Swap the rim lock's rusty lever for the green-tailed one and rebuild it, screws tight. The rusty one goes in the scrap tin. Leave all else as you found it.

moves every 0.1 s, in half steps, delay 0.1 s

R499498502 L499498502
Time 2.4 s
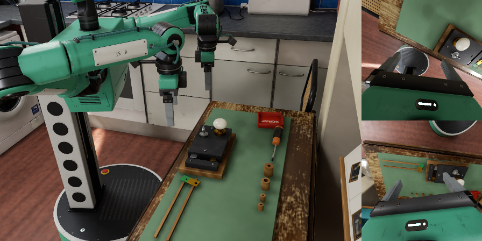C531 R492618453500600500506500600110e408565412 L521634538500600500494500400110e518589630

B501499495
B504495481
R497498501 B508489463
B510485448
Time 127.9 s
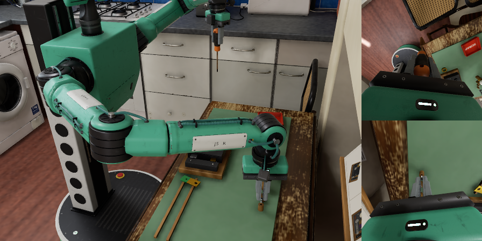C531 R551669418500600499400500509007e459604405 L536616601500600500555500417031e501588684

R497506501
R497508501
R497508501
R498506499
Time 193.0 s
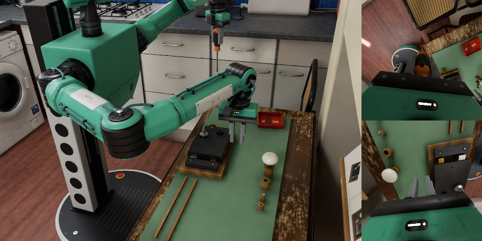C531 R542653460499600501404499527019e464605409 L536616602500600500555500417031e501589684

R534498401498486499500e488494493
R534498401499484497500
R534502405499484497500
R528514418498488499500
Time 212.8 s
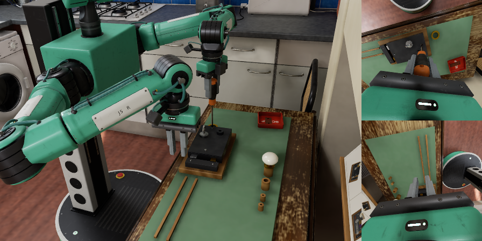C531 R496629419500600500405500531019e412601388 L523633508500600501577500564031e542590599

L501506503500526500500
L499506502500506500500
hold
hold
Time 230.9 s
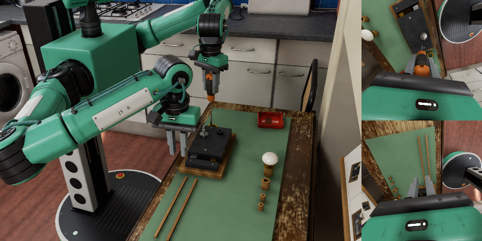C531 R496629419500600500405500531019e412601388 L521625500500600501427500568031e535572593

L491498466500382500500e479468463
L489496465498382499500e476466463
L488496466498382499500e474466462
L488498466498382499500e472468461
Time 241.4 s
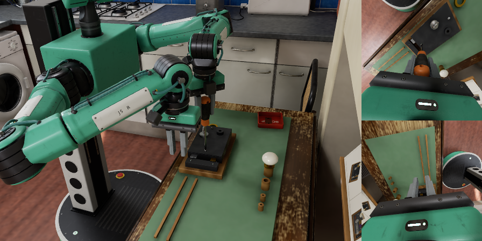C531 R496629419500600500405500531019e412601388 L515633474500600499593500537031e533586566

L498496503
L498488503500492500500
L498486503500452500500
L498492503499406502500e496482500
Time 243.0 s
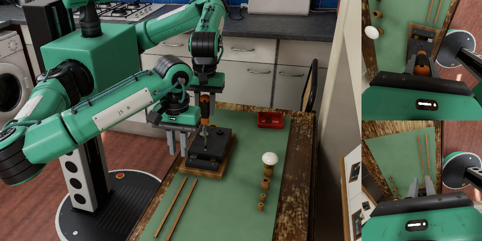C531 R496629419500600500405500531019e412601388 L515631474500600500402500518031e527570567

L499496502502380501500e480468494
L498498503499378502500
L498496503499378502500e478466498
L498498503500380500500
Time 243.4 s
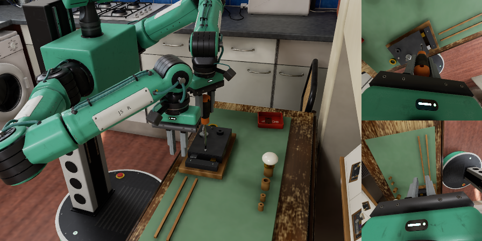C531 R496629419500600500405500531019e412601388 L515631474499600500432499426031e522561567

L498496503500378500500e470462491
L498498503499378502500
L498496503499378502500e467464489
L498500503500388500500
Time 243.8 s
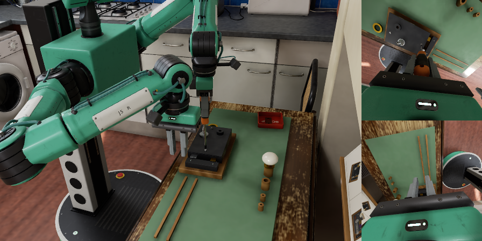C531 R496629419500600500405500531019e412601388 L515631474500600500504500400031e518554566

L499502502500434500500
L499510502500486500500
L501510503500550500500e518522497
L501506503498596499500e529534502
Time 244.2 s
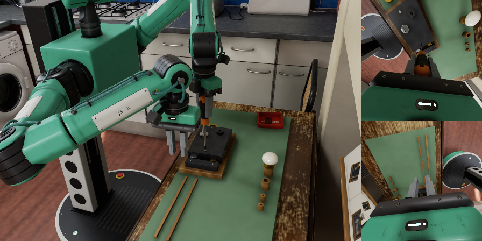C531 R496629419500600500405500531019e413601388 L515633474500600500548500412031e515552564

L499504502498616499500
L499504502498622499500e536548504
L501504503500622500500
L501504503500622500500e529544502
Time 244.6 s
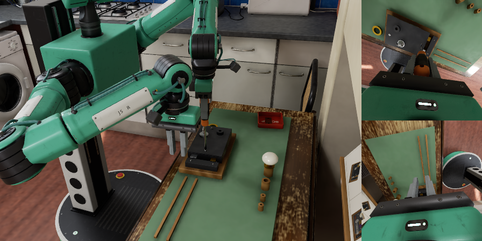C531 R496629419500600500405500531019e412601388 L515633474500600500466500406031e521560566

L501504503498622499500
L499504502498622499500e523542501
L499504502498622499500
L499506502498622499500e518538497
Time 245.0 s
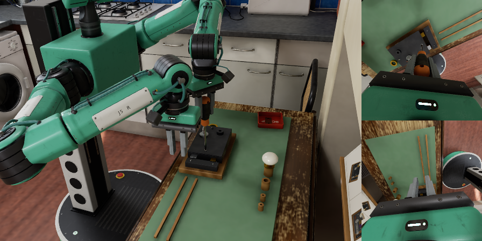C531 R496629419500600500405500531019e412601388 L515633474500600500410500456031e525566567

L499506502500622500500
L499506502498622499500e517538496
L499506502500624500500
L499506502499622502500e514536497
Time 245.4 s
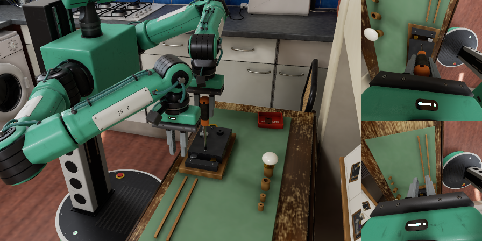C531 R496629419500600500405500531019e412601388 L515633474500600500410500543031e528572566

L499506502499622502500
L498506503497622501500e513532499
L498506503498622499500
L498506503500622500500e509532496
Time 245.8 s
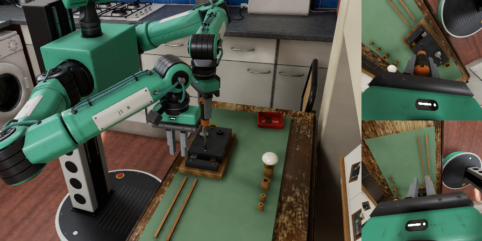C531 R496629419500600500405500531019e412601388 L515633474500600500476500597031e531578566

L499506502500622500500
L501506503499622502500e507526497
L500506504499624502500
L498506503500614500500
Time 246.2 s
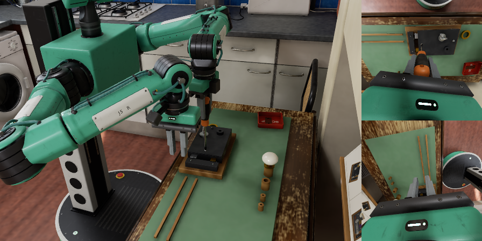C531 R496629419500600500405500531019e412601388 L515633474500600500569500572031e532584566

L498506503500572500500
hold
L500506504499506502500
hold
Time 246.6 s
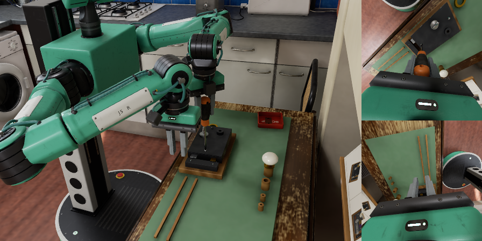C531 R496629419500600500405500531019e412601388 L515633474500600500593500537031e533587566

hold
L498496503
L498488503502492501500e497492498
L498488503502452501500e493480496
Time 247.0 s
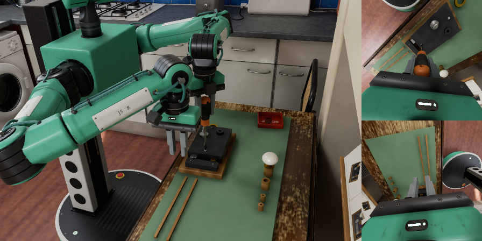C531 R496629419500600500405500531019e412601388 L515632474500600499593500537031e533586566

L496492502500406500500e494478498
L499496502500384500500e494482498
L499496502500378500500
L501498503500378500500e493480500
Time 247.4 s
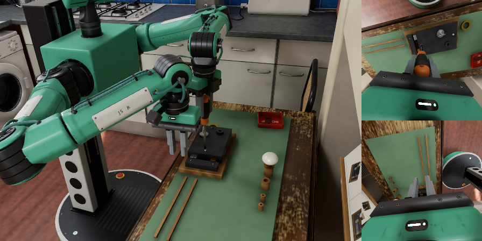C531 R496629419500600500405500531019e412601388 L515631474500600500558500581031e532582566

L499498502500380500500
L499496502499380502500e491476499
L499496502499378502500
L501496503500376500500e489472498
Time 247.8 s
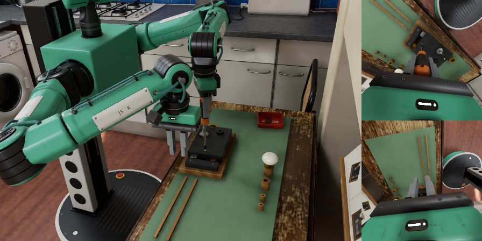C531 R496629419500600500405500531019e412601388 L515631474500600500463500593031e530576567

L499498502502378501500
L499498502499380502500e487472499
L498498503499380502500
L500496504500378500500e483468497
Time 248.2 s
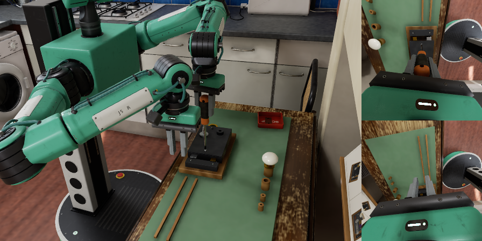C531 R496629419500600500405500531019e412601388 L515632474500600500408500540031e528571567

L499498502500378500500
L499498502500378500500e480468494
L498498503499378502500
L498496503499378502500e477464495
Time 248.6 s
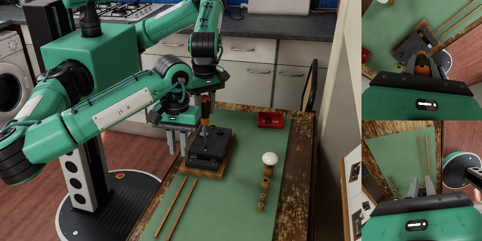C531 R496629419500600500405500531019e412601388 L515632474500600500418500443031e523562567

L498496503499378502500
L499496502499378502500e470464491
L499498502499380502500
L499498502500380500500e465464488
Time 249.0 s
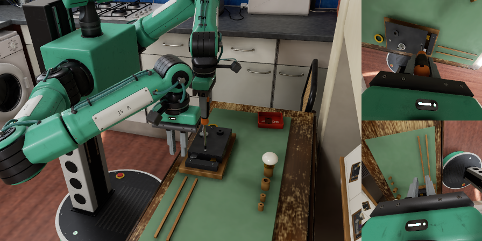C531 R496629419500600500405500531019e412601388 L515631474500600500482500402031e519556566

L498498503500388500500
L496504502500432500500
L498510503
L501508503
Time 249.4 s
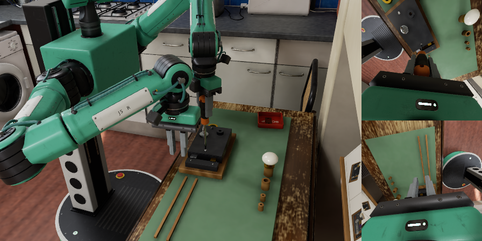C531 R496629419500600500405500531019e412601388 L515632474500600500554500416031e513550564

L499502502
hold
hold
L499504502498550499500e516520501
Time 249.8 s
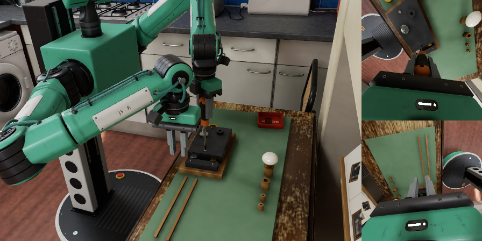C531 R496629419500600500405500531019e412601388 L515633474500600500553500416031e513550564

L499508502498600499500e533538504
L501510503499622502500e539546506
L501510503499622502500e537548505
L501510503500622500500e535548505
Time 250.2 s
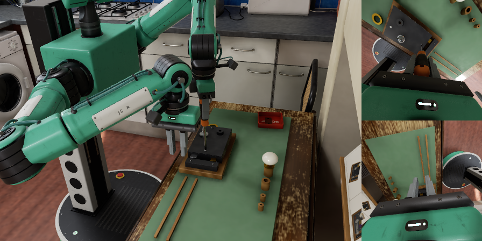C531 R496629419500600500405500531019e412600388 L515633474500600500499500400031e517555565

L499510502498622499500e531548503
L501510503498624499500e529548502
L501510503500622500500e528546501
L502510501500622500500e524544499
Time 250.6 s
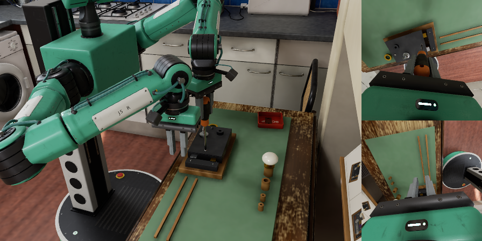C531 R496629419500600500405500531019e412601388 L515633474500600500422500438031e523563566

L499510502498622499500e522542499
L499510502498622499500e519542500
L499510502498622499500e517540499
L499510502500622500500e517540499
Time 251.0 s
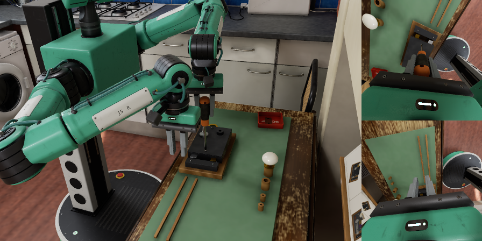C531 R496629419500600500405500531019e412601388 L515633474500600500402500521031e527570566

L499512502499622502500e515538498
L501512503499622502500e514538500
L499512502499622502500e513538499
L498512503500624500500e511534498
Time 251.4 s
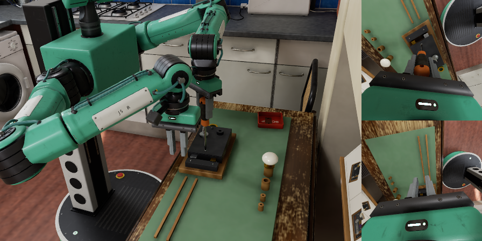C531 R496629419500600500405500531019e412601388 L515633474500600500465500594031e530578566

L498512503498622499500e511534498
L500512504499622502500e511536498
L501512503499622502500e509534496
L501512503500622500500e508530495
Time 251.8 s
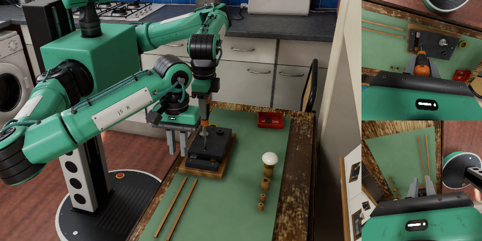C531 R496629419500600500405500531019e412601388 L515633474501600500541500591031e532582566

L498512503500614500500e508532495
L498512503500574500500e506522499
hold
hold
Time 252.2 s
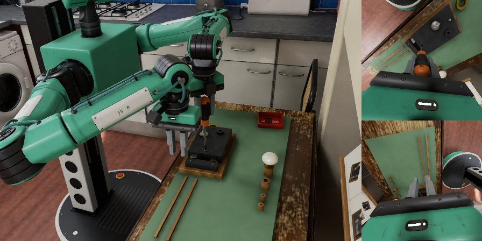C531 R496629419500600500405500531019e412601388 L515633474501600500592500539031e533585566

hold
L501500503
L500490504499494502500
L500488504499452502500
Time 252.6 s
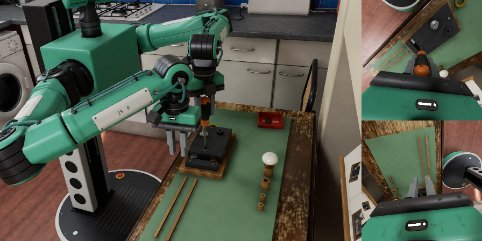C531 R496629419500600500405500531019e412601388 L515633474500600500593500537031e533585566

L498490503500406500500e494482498
L497494501502384501500e491474499
L497496501500380500500
L501498503500378500500
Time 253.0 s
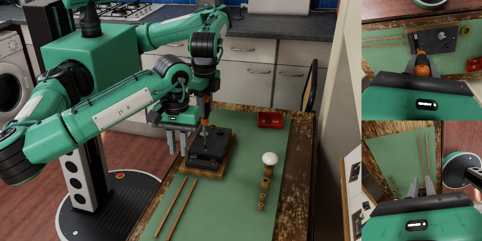C531 R496629419500600500405500531019e412601388 L515631474500600500549500587031e532582566

L501498503499378502500e493480500
L499496502499380502500
L499496502500378500500e489474498
L499498502502380501500e488472497
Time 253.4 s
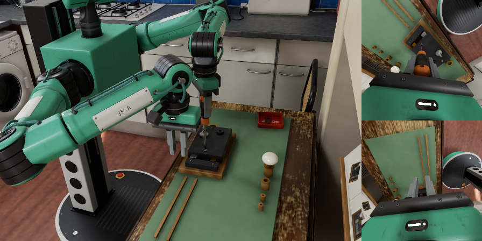C531 R496629419500600500405500531019e412601388 L515631474500600499463500593031e530577567

L499498502501378503500
L499498502499378502500e487472499
L500498504500378500500
L498496503500378500500e483468497
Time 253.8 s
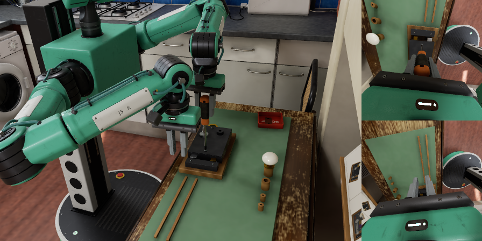C531 R496629419500600500405500531019e412601388 L515632474500600500402500518031e527569567

L498498503499378502500
L499498502499378502500e480468494
L499498502499380502500
L499496502500380500500e475466491
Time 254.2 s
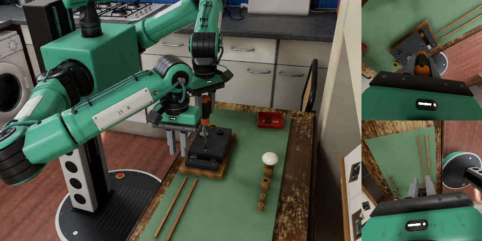C531 R496629419500600500405500531019e412601388 L515632474500600500418500443031e524564567

L498498503502380501500
L498496503499378502500e470464491
L498498503499378502500
L498496503500380500500e465462488
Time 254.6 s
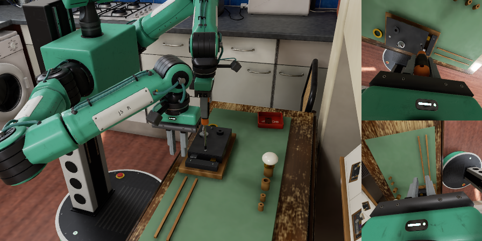C531 R496629419500600500405500531019e412601388 L515632474500600500494500400031e518556566

L499498502500388500500
L499504502500430500500
L498512503500478500500
hold
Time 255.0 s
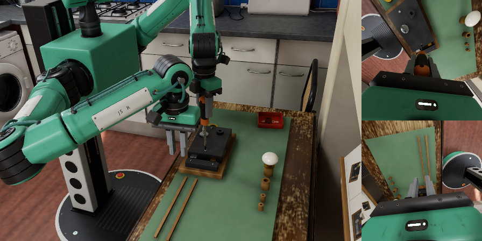C531 R496629419500600500405500531019e412600388 L515633474500600500554500416031e512549564

L499502502
hold
hold
L499506502498552499500e516520501
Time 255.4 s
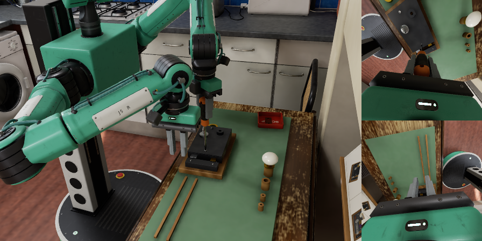C531 R496629419500600500405500531019e412600388 L515633474500600500554500416031e513550564

L499510502498600499500
L501510503498620499500e538546507
L501510503499622502500e536546506
L501510503500624500500e535548505
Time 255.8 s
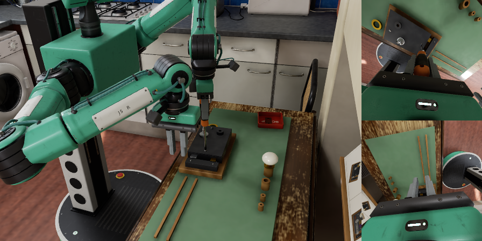C531 R496629419500600500405500531019e412601388 L515633474500600500489500401031e517555565

L499510502498624499500e532548501
L501510503498622499500e529546502
L502510501500622500500e528546501
L502510501500622500500e524544499
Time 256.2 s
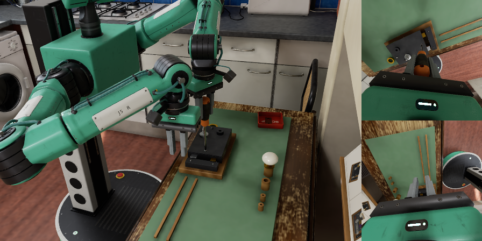C531 R496629419500600500405500531019e412601388 L515633474500600500410500456031e524565566

L499510502498622499500e522542499
L499510502498622499500e521542501
L499512502498624499500e520542498
L499512502498624499500e517540499
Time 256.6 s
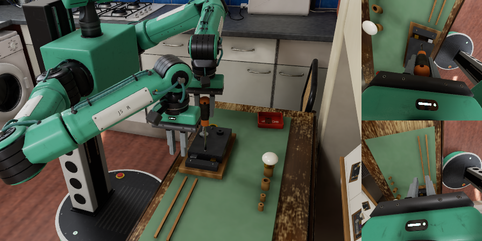C531 R496629419500600500405500531019e412601388 L515633474500600500405500531031e527570566

L499512502498624499500e515540498
L499512502500624500500e515542498
L499512502499620502500e513536499
L501512503499594502500
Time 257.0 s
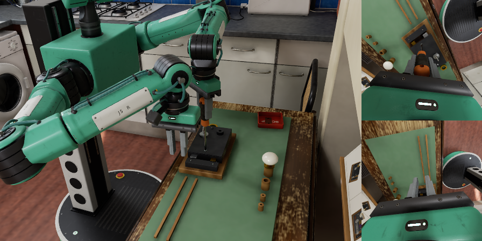C531 R496629419500600500405500531019e412601388 L515633474500600500473500596031e530577566

L498512503499564502500
L498512503500550500500
L498512503500548500500
L499512502499548502500
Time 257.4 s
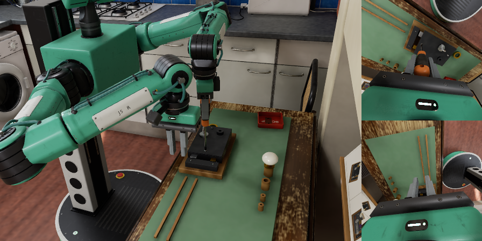C531 R496629419500600500405500531019e413601388 L515633474501600500510500599031e531580566

L499498502500484500500e498498499
hold
hold
hold
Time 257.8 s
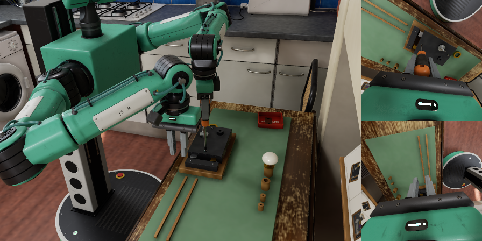C531 R496629419500600500405500531019e413601388 L515633474500600501503499600031e531579566

hold
L501492503
L501484503
L498472506497496501500
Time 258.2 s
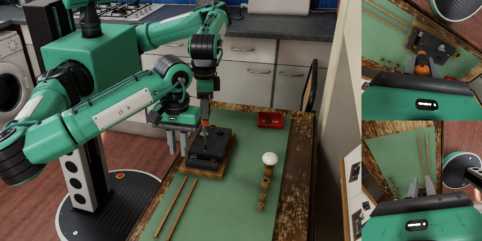C531 R496629419500600500405500531019e412601388 L515632474500600500503500600031e531579566

L499466509494490501500
L503468518490480505500
R500498504 L506476525486472508500
R501498510503500499500 L508482529482464510500e520500558
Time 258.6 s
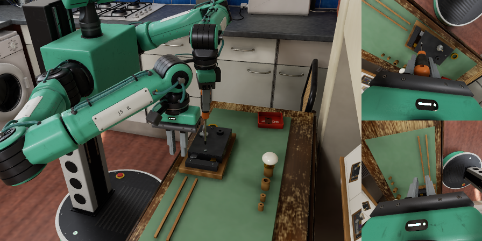C531 R496629419500600500405500531019e412601388 L515626476498600495492505600031e532577570

R504496519506500499500 L507486530481462512500e520502562
R513492544512500496500 L507488530480460513500e519506564
R523488569521500492500 L507490530480460516500
R529484589528502489500 L509492531482462517500
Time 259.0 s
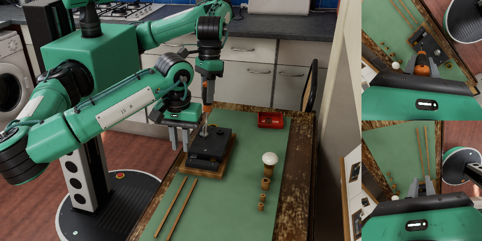C531 R498628425503600507405500531019e414601388 L517624482493598479464517592031e536578583

R534482600534502488529 L509492531483462520500
R534482604534500488500 L508494529483462520500
R534482604534500488500e532504506 L508494529483462523500
R534482604534502488500e533504507 L506496528485464524500
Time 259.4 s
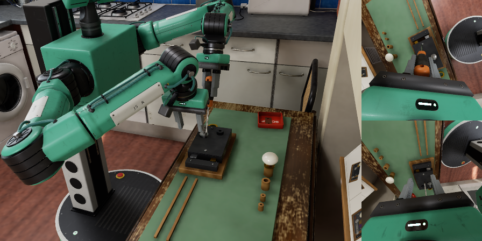C531 R506624449512594533405501533048e422602389 L520623488487592462434520572031e540583601

R536480603535502489500e535508508 L506496528484464525500
R536480603535500489500e540516508 L506496528484466525500e503522563
R535478602535500486500e541522510 L508498529486468526500
R532478599534502488500e540520511 L507498526487468527500
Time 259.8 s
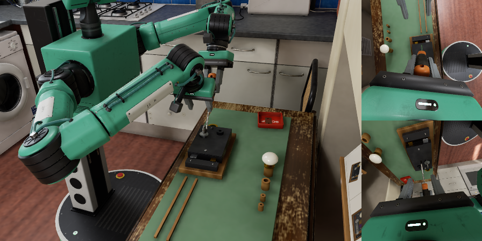C531 R514620470520581555406500534048e430604391 L521622494482584449414512550031e541587615

R528482591531502489500e537522512 L505502522488472526500
R523486569524500492500e531520510 L504502517492480521500
R514488545516500494500 L502496511494488513500
R506494520 L498498506497494505500
